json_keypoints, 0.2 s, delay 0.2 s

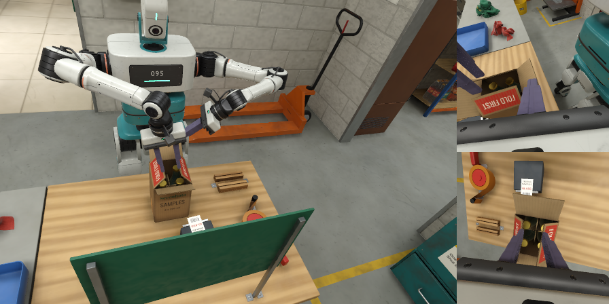R 498 -17 1083, 0 17 -99, -3 -99 -17, 44. L 361 50 1090, -15 -71 -69, -98 20 0, 0. Base. Camera 1149 -168 1793, -65 36 -67, 34 93 17
{"right": {"points": [498.8, -36.7, 1201.3, 499.4, 15.0, 1088.4, 497.4, -48.2, 1077.6]}, "left": {"points": [378.5, 135.3, 1171.9, 351.3, 51.8, 1089.6, 370.8, 47.8, 1089.6]}, "base": [0.0, 0.0, 0.000]}

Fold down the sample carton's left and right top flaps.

{"right": {"points": [501.7, -9.1, 1172.0, 502.5, 23.2, 1052.0, 500.4, -40.9, 1051.9]}, "left": {"points": [351.3, 133.1, 1131.7, 316.0, 47.8, 1054.3, 335.4, 42.1, 1054.4]}, "base": [0.1, 0.0, 0.000]}
